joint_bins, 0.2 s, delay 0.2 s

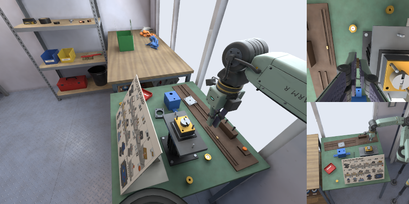R joints 100 111 -69 119 -62 97 8, 538 -215 223, 1 -1 -100, -27 96 -1, 4. Torso joints 610. Base. Head 0 42. Camera 240 0 586, 74 0 -67, 0 -100 0

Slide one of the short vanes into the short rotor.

107 128 132 128 130 134 152 0 127 128 128 128 128 128
